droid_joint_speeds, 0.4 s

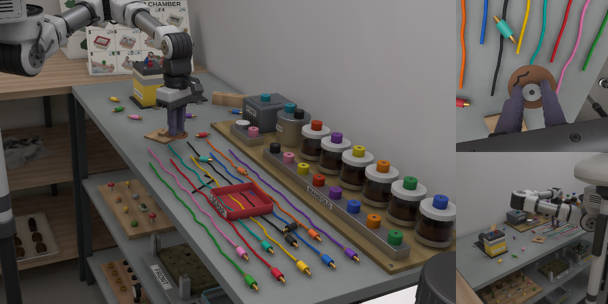R joints -34 101 92 127 82 82 -21, 575 -189 81, 0 -1 -100, -94 -33 0, 22. Torso joints 651. Base. Camera -174 -1436 680, 54 73 -41, 82 -58 5

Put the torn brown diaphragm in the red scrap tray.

[0.69, -0.02, 0.06, -0.41, -0.01, 0.02, -0.27, 0.85, 0.000, 0.000, 0.000, 0.000]
